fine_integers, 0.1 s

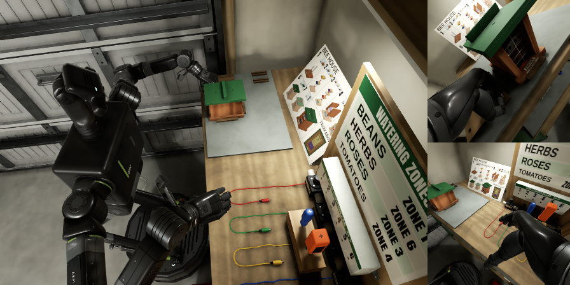R 366 -164 258, -19 46 -87, 92 39 0, 96, tips 15 -12 123, 21 106 124, 4 106 125, -13 107 122, -28 104 102. L 316 496 29, 12 -4 -99, -95 29 -12, 8, tips 17 -30 106, 18 -63 107, 6 -44 73, -10 -40 66, -21 -39 59. Base. Camera 486 -492 1015, -12 57 -81, 99 7 -9
36563,-16435,25769,-14774,-22349,-4005,9600,1497,-1205,12306,2109,10566,12423,397,10634,12532,-1253,10669,12162,-2814,10437,10222,31560,49586,2896,-18283,24617,-1531,828,1727,-2987,10595,1780,-6273,10740,602,-4357,7343,-978,-4011,6562,-2106,-3899,5907,0,0,0

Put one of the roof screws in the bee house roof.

36563,-16437,25762,-14769,-22335,-3999,9600,1492,-1200,12307,2112,10562,12425,393,10631,12533,-1256,10666,12164,-2816,10434,10224,31630,49632,2204,-18288,24617,-1536,1016,1747,-2871,10670,1787,-6502,10779,644,-4403,7400,-980,-4035,6641,-2136,-3939,5977,-7,8,-1
